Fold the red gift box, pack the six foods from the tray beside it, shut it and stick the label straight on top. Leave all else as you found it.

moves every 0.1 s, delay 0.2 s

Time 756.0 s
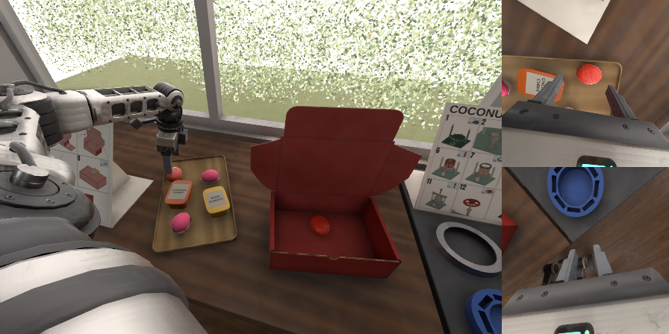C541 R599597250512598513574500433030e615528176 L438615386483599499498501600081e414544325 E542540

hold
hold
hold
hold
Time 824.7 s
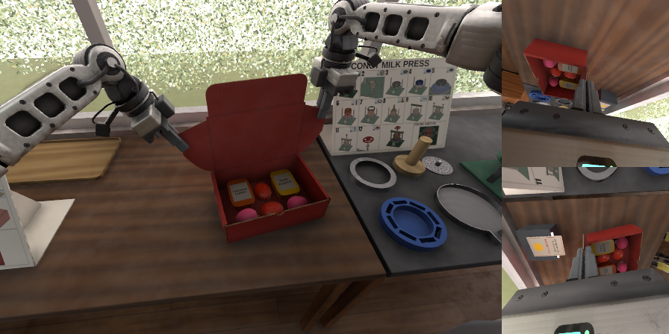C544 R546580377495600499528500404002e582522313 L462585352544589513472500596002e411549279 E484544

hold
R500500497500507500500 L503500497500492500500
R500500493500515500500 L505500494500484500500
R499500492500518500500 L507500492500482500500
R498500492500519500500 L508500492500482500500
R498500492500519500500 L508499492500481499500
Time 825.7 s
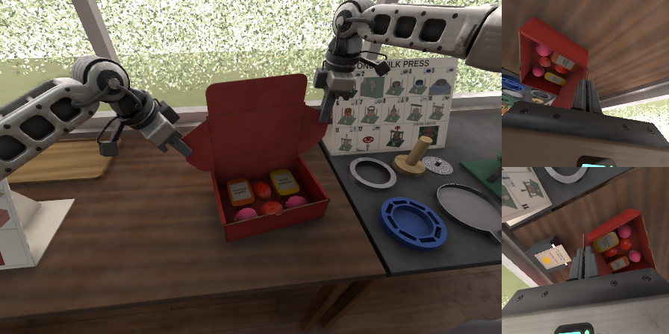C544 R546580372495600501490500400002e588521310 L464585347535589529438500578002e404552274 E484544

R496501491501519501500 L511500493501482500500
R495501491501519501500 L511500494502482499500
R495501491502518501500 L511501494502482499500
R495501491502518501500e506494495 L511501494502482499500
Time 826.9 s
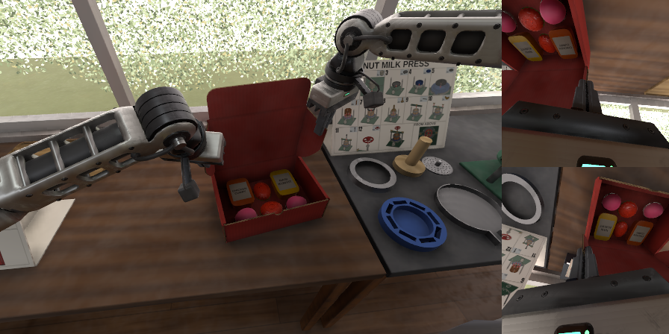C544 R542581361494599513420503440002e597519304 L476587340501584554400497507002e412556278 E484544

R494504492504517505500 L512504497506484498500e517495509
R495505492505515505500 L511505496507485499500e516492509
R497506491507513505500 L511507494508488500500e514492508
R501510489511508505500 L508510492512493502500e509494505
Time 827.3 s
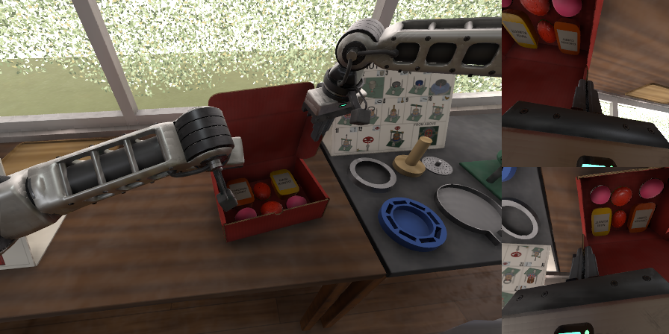C544 R540582357493597521407501463002e600520301 L480588338487580559402499480002e420557282 E484544

R504514488515503505500 L506514490516498504500e505495503
R505516486517501505500 L505516489517500505500e506496503
R505516486516500505500 L505516489516500505500e511494505
R504517487516500505500 L504517489516500505500e518488508
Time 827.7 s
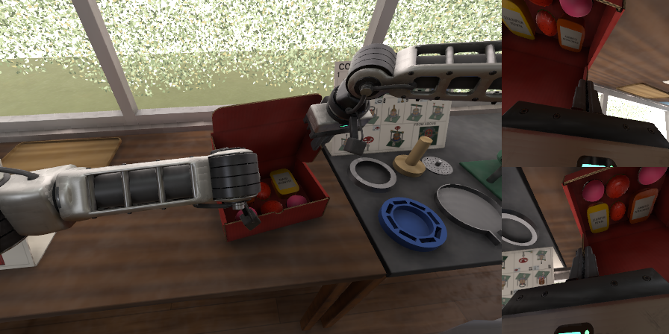C544 R540586352489591540403499475002e608523295 L483592335477566571405501468002e425554284 E484544

R503516488514500504500 L504516491514501504500e524481510
R502510493508500502500 L502511495509501503500e518486507
R500503497 Le507495502
R499500500499500500500
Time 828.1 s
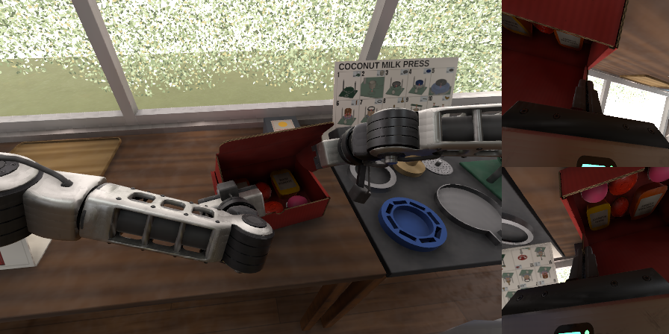C544 R541593347482577562403498475002e615530286 L484599331473544586405502469002e432549287 E484544

hold
hold
R500500500500499499514
R500500500500499499513
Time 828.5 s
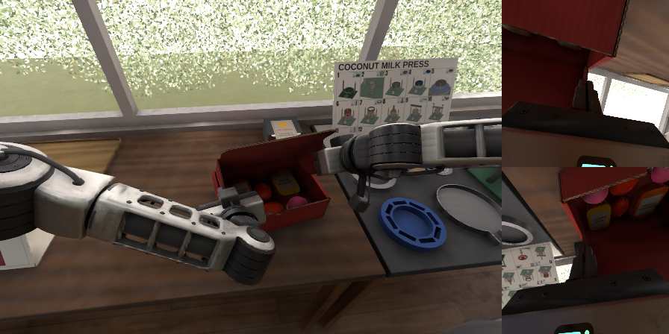C544 R541594346481575563403497475002e616531286 L484600331473541587405502469002e434548288 E484544

R500500500499500500500
hold
R501499499
R503493489500498498500
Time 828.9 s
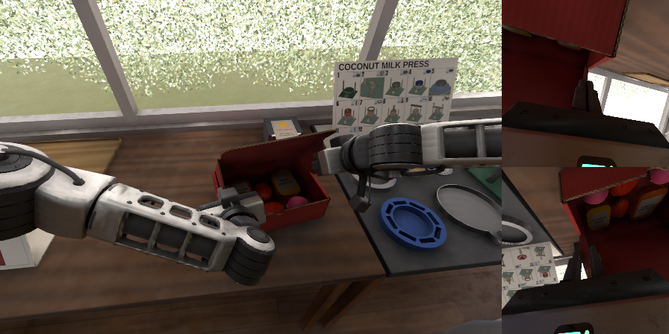C544 R541594346481575563403498474015e616531285 L484600331473541587405502469002e434548288 E484544

R506486480500495496503
R508483482499492495500
R509483490499489494500
R509484503499487493500
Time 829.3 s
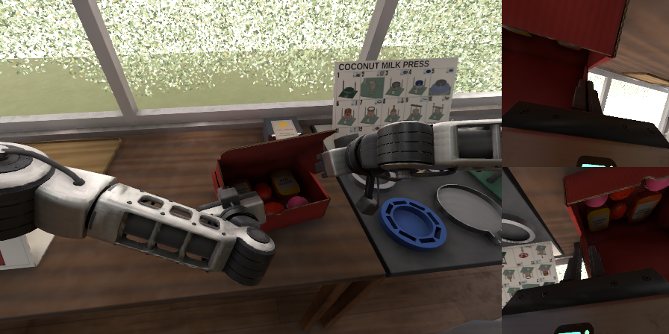C544 R543591341481576562404500471018e618532281 L484600331473541587405502469002e434548288 E484544

R510484512498486492503
R510484516498485491500
R510484517499484490500
R509484516499484490500
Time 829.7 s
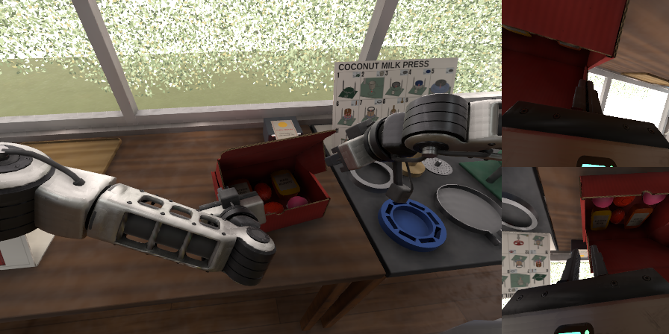C544 R547584341478579557412509454021e621532275 L484600331473541587405502469002e434548288 E484544

R508485514499484491505
R505486512499484491500
R502486510499484491506
R499485508499484491500
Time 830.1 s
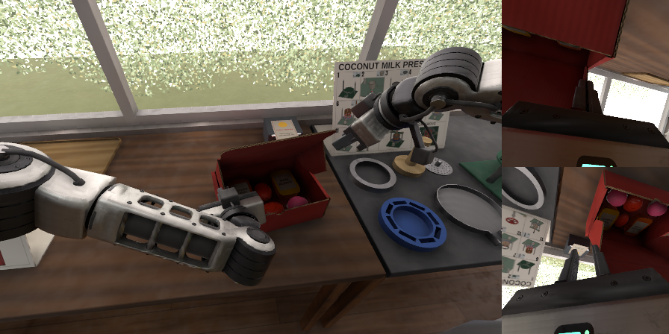C544 R551577348477584550427519434026e620531276 L484600331473541587405502469002e434548288 E484544

R497485507499484491505
R493485505499484491500
R491485504498485491506e489484515
R489485503499485491500
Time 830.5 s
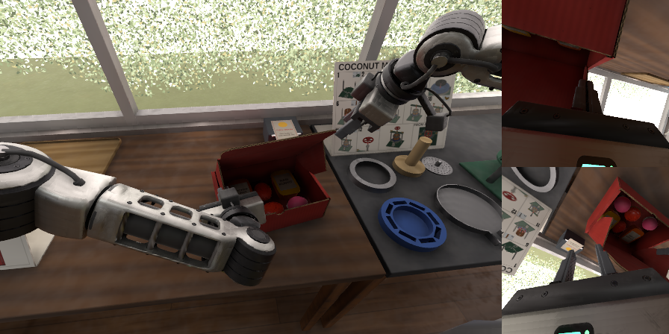C544 R551570351477588543448526419037e618527281 L484600331473541587405502469002e434548288 E484544

R488484502499485491505
R486486501499484491500
R483489500499484491504
R481494497498485491500
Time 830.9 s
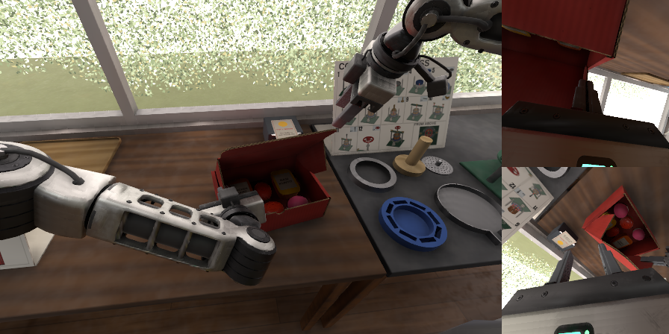C544 R546563353480591536472530409048e613520288 L484599331473541587405502469002e434547288 E484544

R479497495498485491504
R472500492499485491500
R464503489499485491504e472483520
R460504487499484491500
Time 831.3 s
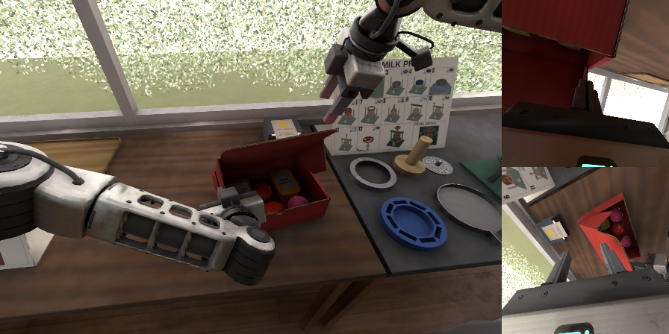C544 R538560352485594529499530404056e605514295 L484599331473541587405502469002e434547288 E484544

R463505487499485492500
R479508486499491495500
R495511487
R503513488
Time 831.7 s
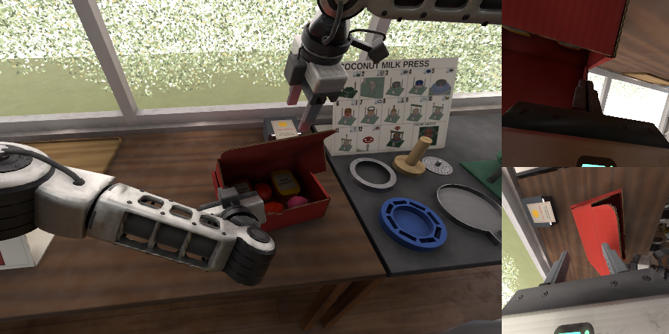C544 R522562347492596525525527407060e593508304 L484600331473541587405502469002e434548288 E484544

R504515489499500500500
R504518491498500499500
R503520493497500499500
R502522496496500499500
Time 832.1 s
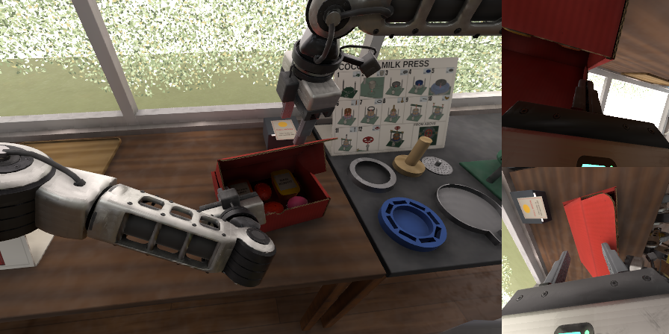C544 R521566341493597525527526407059e593510304 L484600331473541587405502470002e434548288 E484544

R501522499496500499500
R500522502497500499500
R500521504497500499497e495504505
R499520506497500499500
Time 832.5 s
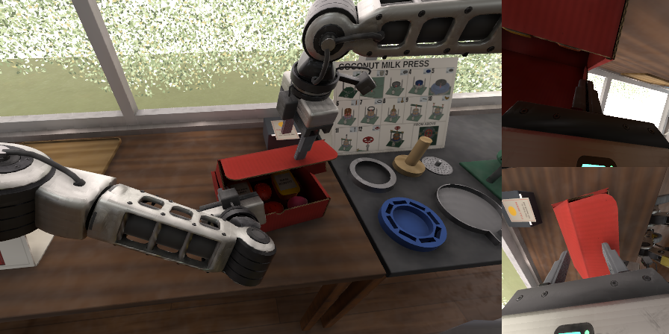C544 R522574339495598519528520406060e592512305 L484600331473542587405502469002e434548288 E484544

R499519508497500499500
R498516509500501500492
R498513510504501501482
R498510509510500503500
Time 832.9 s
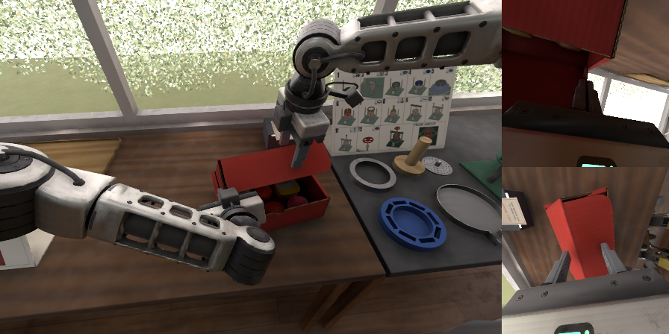C544 R521582341496599513529514405057e590515308 L484600331473542587405502469002e434548288 E484544

R499509506512500504492
R499506505509500503495
R500505502
hold
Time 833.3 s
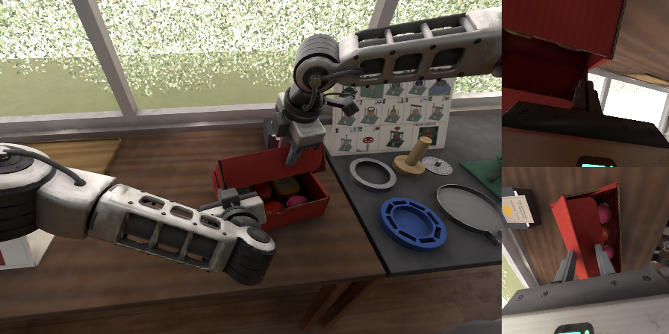C544 R520584344493596525528526408034e591516307 L484600331473542587405501469002e434548288 E484544

hold
hold
hold
L501499500500500499514
L501499500500500499513
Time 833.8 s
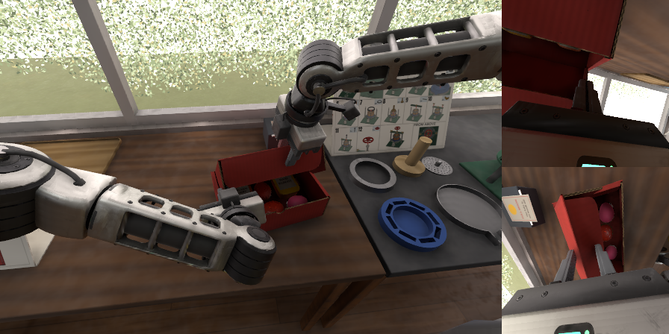C544 R520584344492596528528529408036e592516307 L484600331473542586405501469002e434548288 E484544

hold
L499501500
L501502493e505495502
L505502481e513490504
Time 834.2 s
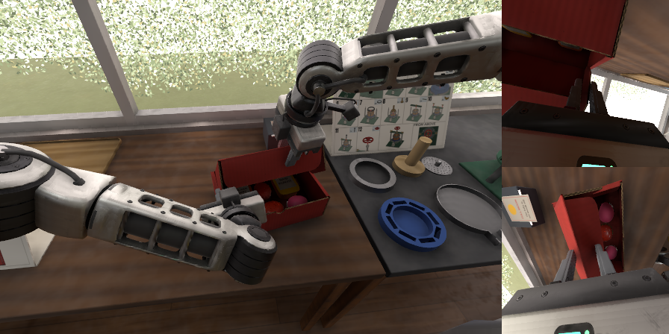C544 R520585344492596528528529408036e591516307 L485600331473542586405502469015e434548288 E484544

L500501474e513485504
L485499475e502478503
L470497477e491470502
Re500500500 L459494479e482469499
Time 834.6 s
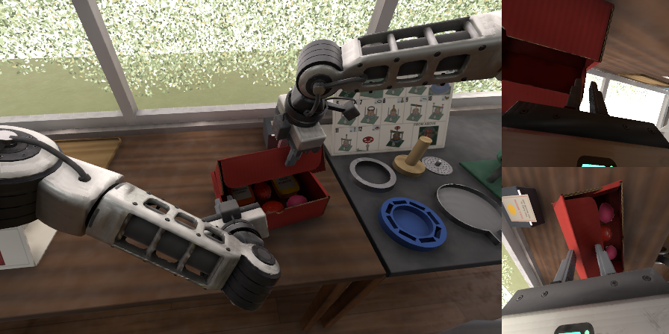C544 R520585344492596528528529408036e591516307 L484600323473542587405502469015e437544289 E484544

R502507499504501502500 L464495485e480480497
R504513493511501503500 L481498493e487492498
R505519489515500504500
R505521487516500505500
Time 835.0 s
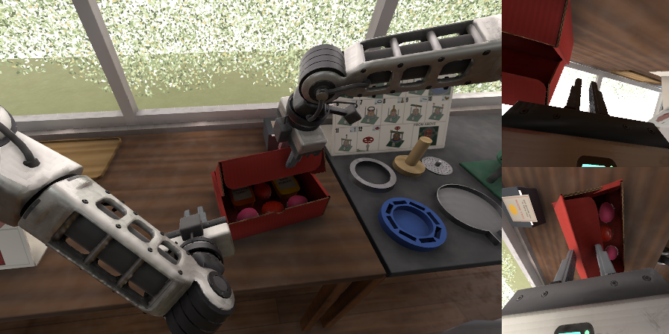C544 R521586343491594532527533410036e593516307 L470598315473542587405503470015e431532289 E484544

R505522488516500505503
R505523489516500505500
R504523489515500505505
R503523490512501504500
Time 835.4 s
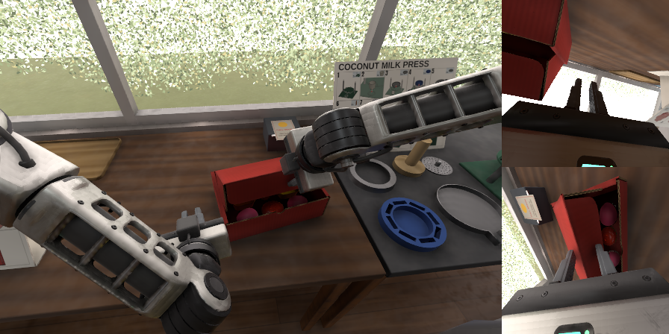C544 R522594337485583554524556421041e598523304 L470598315473542587405502469015e430532289 E484544

R503518491504501502500e503521499
R503510493493500498500
R503504494486500496506
R502502494484500495500
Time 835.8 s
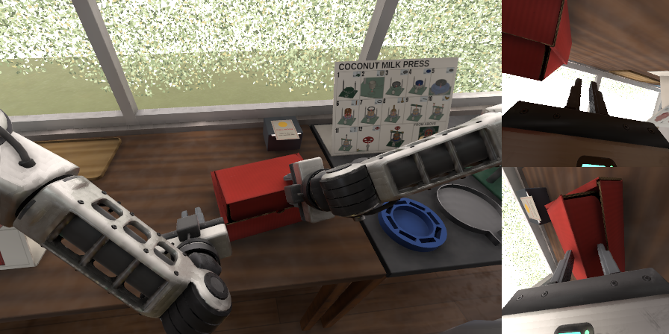C544 R524602333482576563521565427044e600532304 L470598315473542586405502469015e430532288 E484544

R502505492484500495509
R502508491484500495500
R502511491486500496510
R502514492489500497500e493497505
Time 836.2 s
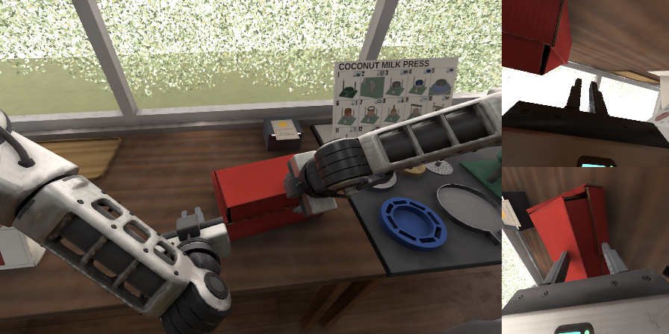C544 R524604330488589544525546415060e599529304 L470598315473542587405502469015e430532288 E484544

R502515494492500498503
R501513497495500498500
R501513499496500499500 L500500500
R501512499497500499500
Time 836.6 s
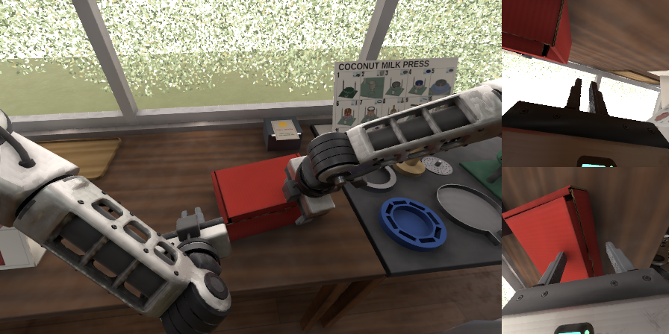C544 R525609327491595530527532409074e596528306 L470598315473542586405502469015e430532288 E484544

R500509499498500499500
hold
hold
hold
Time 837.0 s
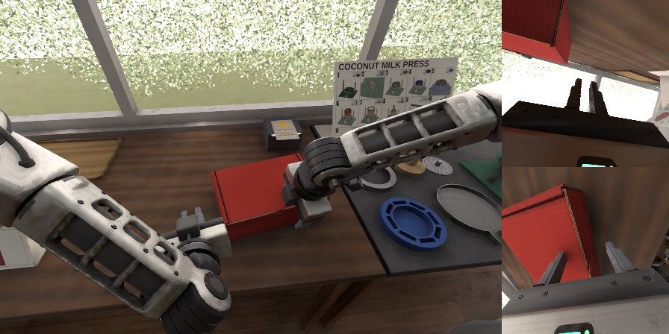C544 R525613327492596527527528408074e595530307 L470598315473542587405502469015e430532289 E484544

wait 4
R500487500 L505486504495505503500
R499473500498500500466 L509472507490510507500
R496467501498498502500 L511466507489512508500
R493470502498496504461 L511467507490512507497
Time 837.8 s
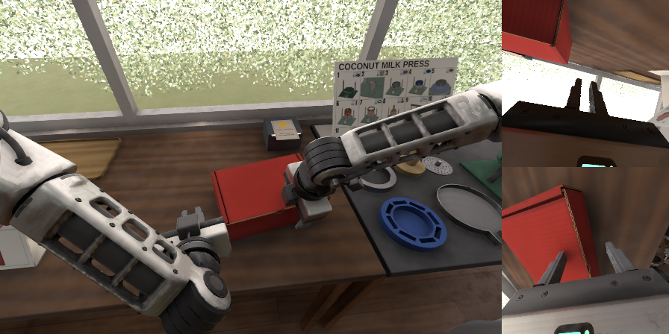C544 R525611327493596527527528408074e595529307 L471596315475544586404500472015e430529288 E484544

R487470504497494508500 L511468508490512507500e489461487
R482467506496493511500 L512468508490513507496e490463485
R480464509496492514500 L512469508491513507500e489468484
R478464512498491515500 L512472509491513507500
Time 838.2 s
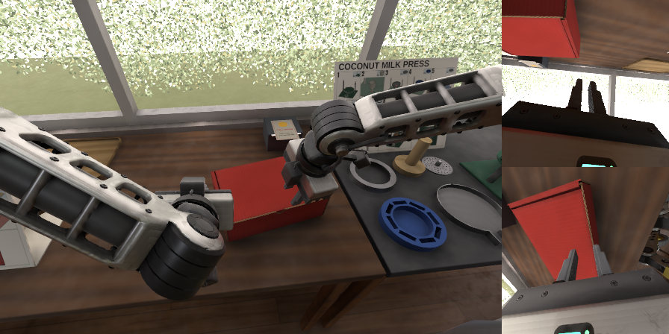C544 R522598328485596523530527409030e599524304 L475582319484555582402485490012e424512284 E484544

R479465517501492516500e508495493 L512476511491514507500
R481467520503493517500 L512481512491515506500
R485471523505494517500 L513487513492515506500
R488474526508496516500 L514491514493515506496
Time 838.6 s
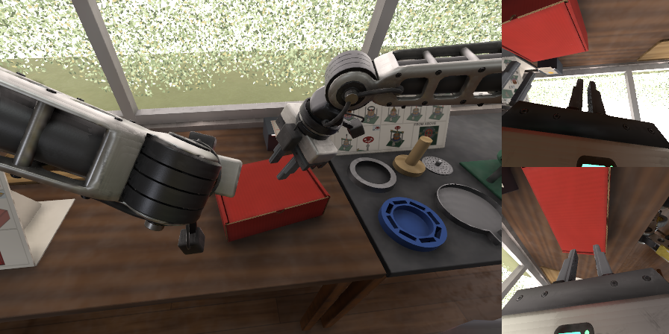C544 R513582333462591517535532412030e602522301 L481569322493565576404475513010e420500277 E484544

R493478530510497515500 L515496516493515505500
R496483531512498514500 L515501517493515505492
R501490533514500513500 L515507519493516505500
R506495533515502511500 L516512520494516504500
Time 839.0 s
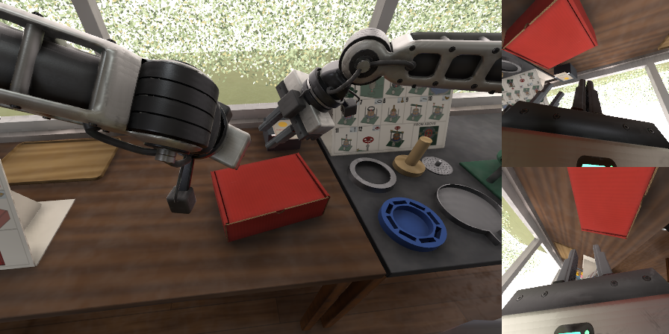C544 R508570344440577523532549419030e605524298 L487565329503573568412470537002e420498276 E484544

R510501533516503509500 L516517521494516504500
R513506533517504508500 L516520522495517504500
R517512533517505506500 L517522523495517503500
R520517531517505505500 L516523522495516503500
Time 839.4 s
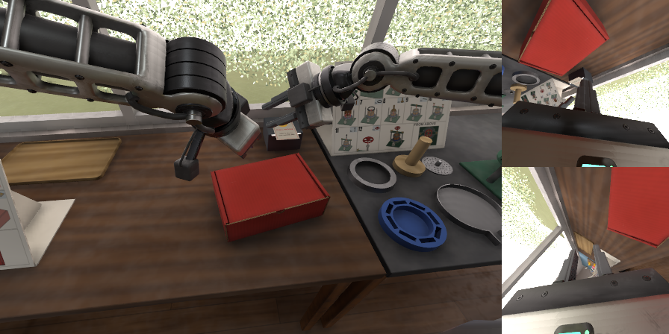C544 R510568359429559539521570432030e608529296 L494570337513581558425469559000e423503280 E484544

R520520525515505503500 L514520520496515502500
R518521520513505501500 L513517517497513501500
R517520518512504501500 L511516515498512501500
R517521516511504500500 L510515514499511501500
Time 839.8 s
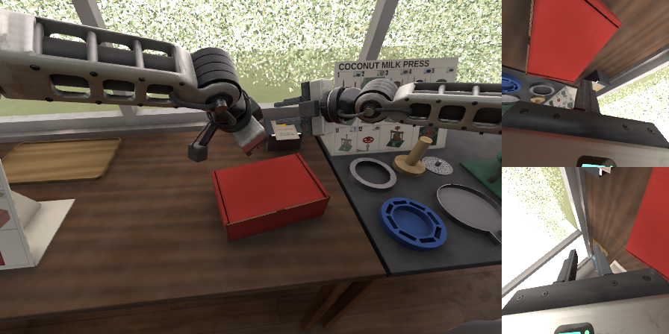C544 R518575371429542557511586450030e609534294 L501579346522585547443472577000e428513285 E484544

R516521514510505500500 L509513513499510501500
R516521513509505500500 L509512512498509501500
R517524512509504499500 L507510510498508501500
R518528512510504498500 L504505505
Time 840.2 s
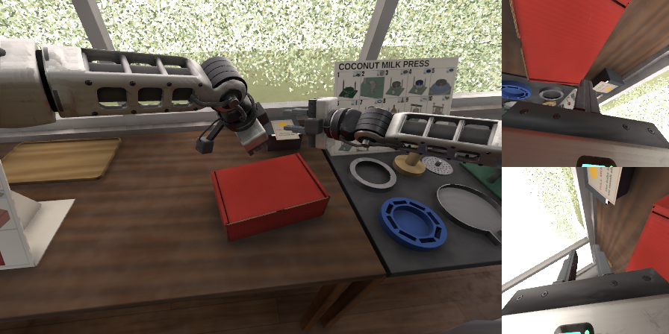C544 R524583378433531567508593464030e610548291 L505586353528587540457474586000e433522288 E484544

R519532512510505498500
R519534511509506499500
R518534510508505499500
R514529507506504498500e488523493
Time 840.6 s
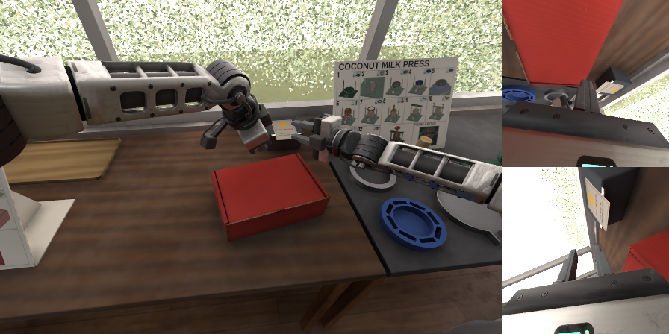C544 R532595383438523575508597478030e607564286 L507588355530588537464475590000e437526289 E484544

R508519504505503498500e492512498
R504510502
hold
hold
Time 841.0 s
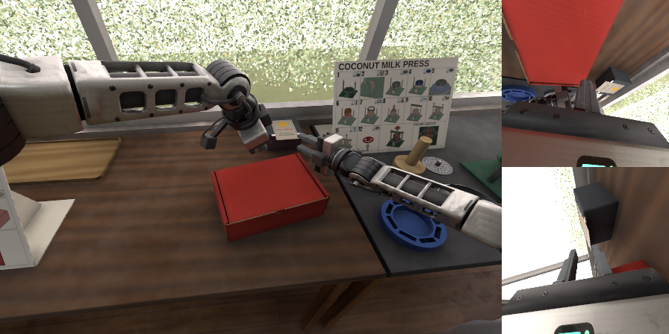C544 R538607386443516580509599487030e602575282 L507588355530588537464475590000e437526289 E484544

hold
hold
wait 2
R497504508500500500496
R494507516
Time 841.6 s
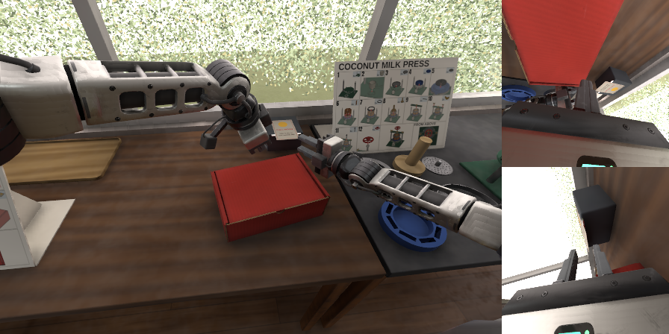C544 R539608387443516581509599487030e602575282 L507588355530588537464475590000e437526289 E484544

R492506518
R491504515
R491503513e488496516 L500500500
R491503512e489494515
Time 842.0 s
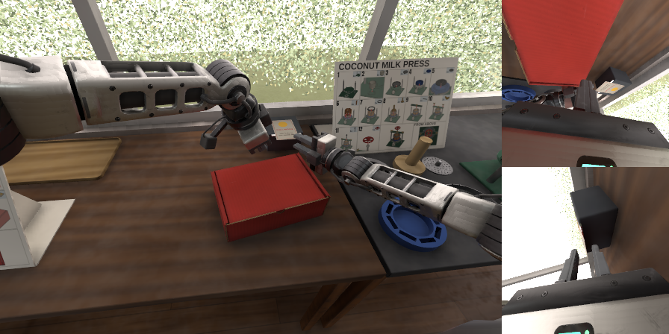C544 R536610393443516581509599487026e598575288 L507588355530588537464475590000e437526289 E484544

R496501508500500500500e494496509
hold
R500500500
hold
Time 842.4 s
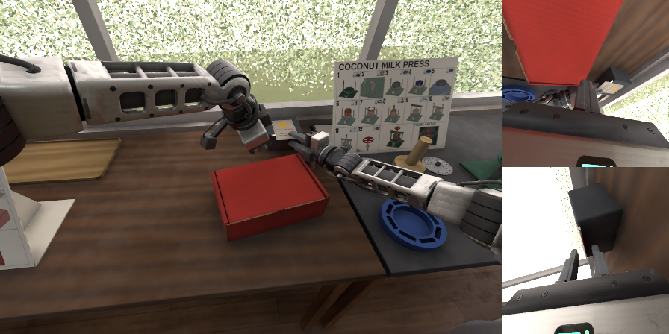C544 R533611397443516581509599487026e594573293 L507588355530588537464475590000e437526289 E484544

R500500500500500500474
R500500500
hold
hold
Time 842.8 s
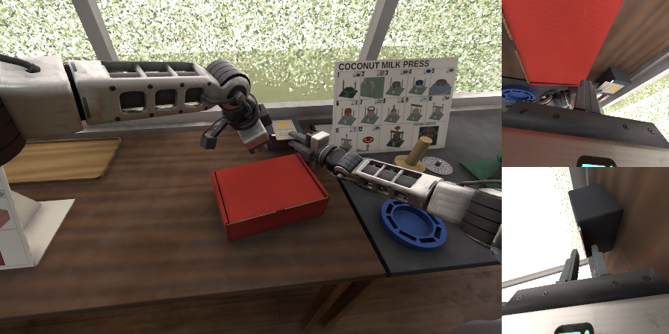C544 R533611397443516581509599487008e594573293 L507588355530588537464475590000e437526289 E484544

hold
hold
R500498500
R500491499
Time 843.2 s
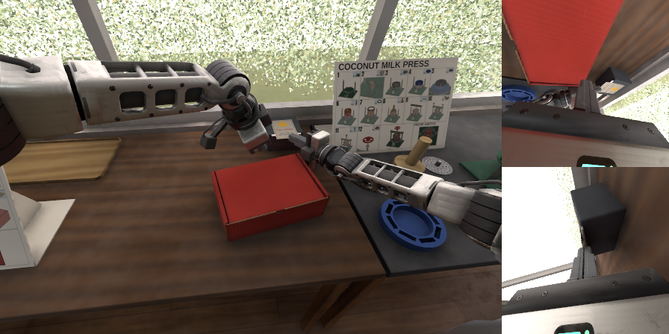C544 R533610397443514581508599488000e594573293 L507588355530588537464475590000e437526289 E484544

R500479496
R500473492
R499472486
R496477478500498500500
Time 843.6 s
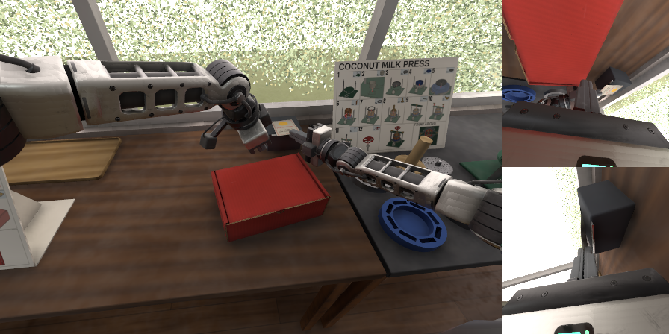C544 R533604396443515581509599487000e596572292 L507588355530588537464475590000e437526289 E484544

R491485467500497500500
R487493458500496500500
R484499452500495500500
R484499450501495500500
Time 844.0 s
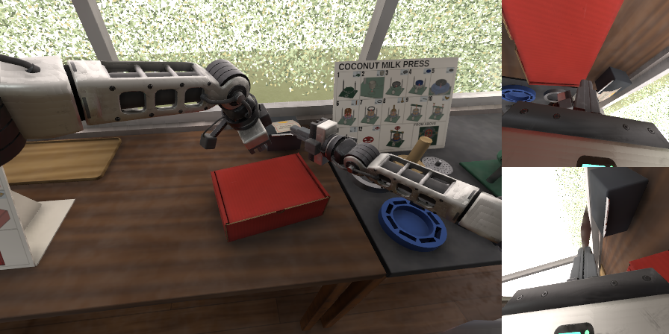C544 R531596384441516579510599487000e602574284 L507588355530588537464475590000e437526289 E484544

R484499449501496500500
R484499449500496501500
R484499449500495501500e498515461
R484500450500495500500e497513461
